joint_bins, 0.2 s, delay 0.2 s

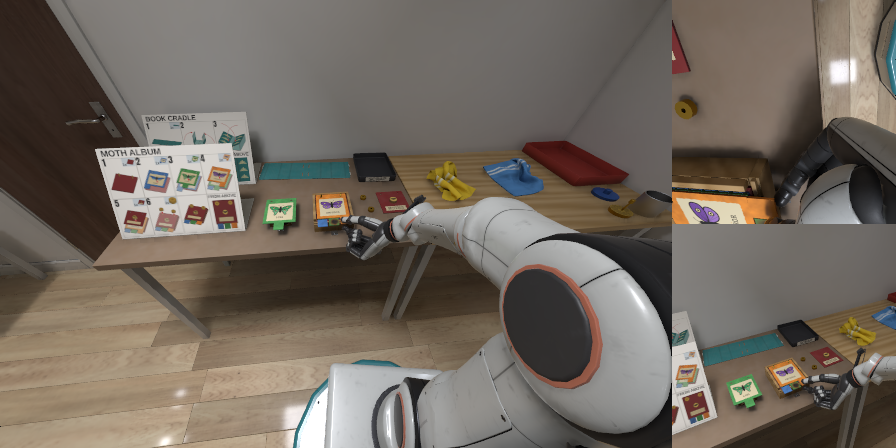R joints 4 -4 135 53 48 60, 565 156 53, 58 80 -14, -7 -12 -99, 4, tips 21 48 177, 22 85 178, 9 62 106, -14 57 94, -30 56 84. Torso joints 304. Base. Camera 22 161 594, 71 4 -70, 6 -100 0

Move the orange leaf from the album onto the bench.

128 128 128 128 128 128 7 128 128 128 128 128 128 128 128 128 128 128 128 128 128 128 128 128 128 128
